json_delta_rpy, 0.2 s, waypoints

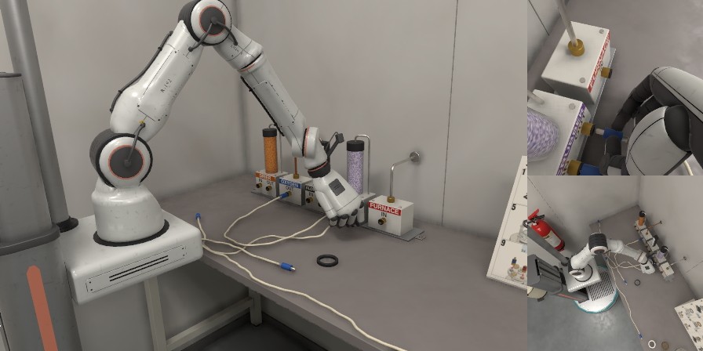R 669 -126 33, 43 36 -83, -1 -91 -41, 1, tips 25 50 154, 26 79 157, 9 64 89, -14 62 79, -31 60 71. Base. Camera -276 -924 549, 60 75 -29, 77 -64 -5

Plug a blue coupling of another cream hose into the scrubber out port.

{"arm": {"position": {"x": 7.6, "y": 0.7, "z": 0.0}, "rotation": {"roll": -0.2, "pitch": 0.4, "yaw": -0.9}, "thumb": {"thumb_x": 1.1, "thumb_y": 11.3, "thumb_z": -5.1}, "index": {"index_x": 2.1, "index_y": -12.4, "index_z": -6.5}, "middle": {"middle_x": 0.0, "middle_y": 0.0, "middle_z": 0.2}, "ring": {"ring_x": -0.2, "ring_y": 0.0, "ring_z": -0.3}, "little": {"little_x": 0.7, "little_y": 0.0, "little_z": 0.3}}, "base": {"forward": 0.2, "left": 0.0, "turn_left": 0.0}}
